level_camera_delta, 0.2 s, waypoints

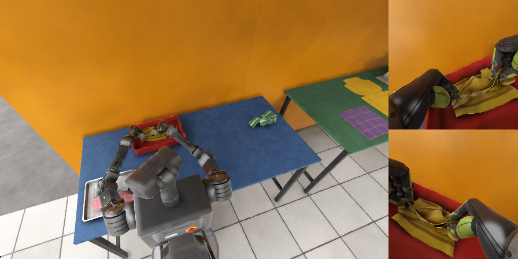R -275 1046 932, -37 90 23, -26 -34 90, 0, tips 16 39 124, 22 52 126, 7 50 126, -12 43 120, -28 49 109. L -405 1043 894, 23 88 42, 25 36 -90, 0, tips 15 -38 125, 22 -50 126, 4 -52 127, -12 -47 122, -28 -49 109. Base. Camera 1909, -1 74 67, 100 2 0

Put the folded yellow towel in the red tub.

R503512491496501498500t504536481i496477489m499489494r501499499l500500500 L502514491495501498500t502478492i498510496m500508496r500500500l500500500
